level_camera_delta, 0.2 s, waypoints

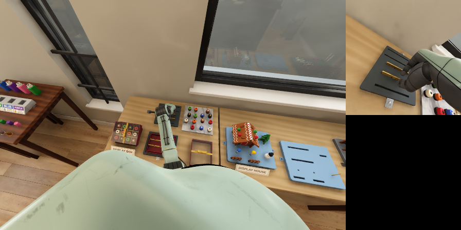R -39 868 574, 0 100 0, 32 -1 95, 5, tips 20 39 149, 21 73 150, 8 52 89, -14 49 80. Base. Head 44 56. Camera 915, 0 83 56, 100 0 0

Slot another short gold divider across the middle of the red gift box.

R501511500500501501499t500500500i500500500m500500500r500500500 B500500500 E499500
